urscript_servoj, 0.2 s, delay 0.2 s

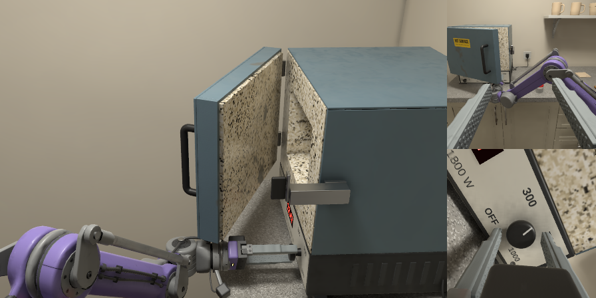R joints 26 47 127 -89 63 39, 501 -683 978, 2 -100 -1, -53 -2 85, 52. L joints 18 -8 84 86 108 87, 345 54 1319, -1 -100 -7, -100 0 9, 80. Torso joints 294. Camera -315 -499 1647, 89 -4 -45, -4 -100 0
servoj([0.4591, 0.8254, 2.2155, -1.5583, 1.0915, 0.6775]) # right
rq_move(89) # right
servoj([0.3192, -0.1375, 1.4609, 1.4964, 1.8893, 1.5124]) # left
rq_move(0) # left
set_torso([0.294])

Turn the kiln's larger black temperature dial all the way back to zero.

servoj([0.4642, 0.8609, 2.1884, -1.5730, 1.1123, 0.7093]) # right
servoj([0.3185, -0.1367, 1.4611, 1.4965, 1.8894, 1.5126]) # left
